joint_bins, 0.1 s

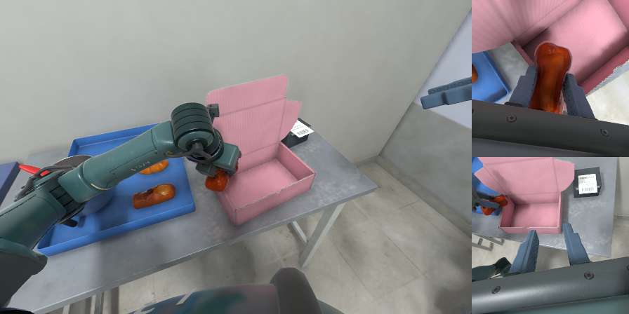R joints 57 43 -10 106 -93 99 -11, 494 -229 375, 43 63 -65, 82 -58 -1, 34. L joints 50 36 -51 124 -136 102 55, 456 135 159, 46 -7 -89, -14 -99 0, 38. Torso joints 416. Base. Camera 111 19 530, 72 17 -68, 23 -97 0

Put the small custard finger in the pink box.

128 128 128 128 128 128 128 79 142 116 110 110 125 125 147 88 128 128 128 128
